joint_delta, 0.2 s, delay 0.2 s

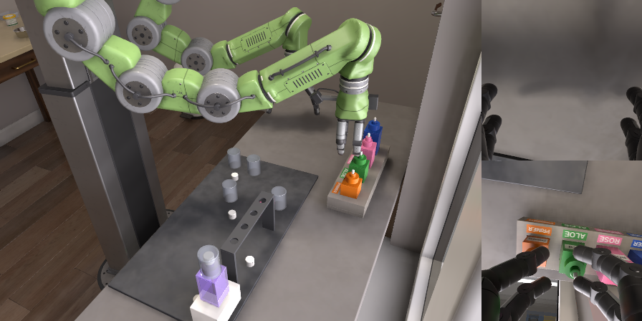R joints -16 38 29 51 114 154 39, 631 -40 893, 4 0 -100, -2 100 0, 23, tips 18 -20 146, 18 20 147, -18 20 146, -18 -20 147. L joints 13 -35 82 67 128 151 -62, 427 234 818, 3 -17 -98, 99 17 0, 126, tips 18 74 147, 18 -74 147, -18 -74 147, -18 74 147. Torso joints 616. Base. Camera 687 -863 1453, -31 74 -59, 94 34 -6

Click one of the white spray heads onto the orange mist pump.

R526161829584372611453502t500499500i500501500m500501500r500499500 L500501499500500499501500 B500500500
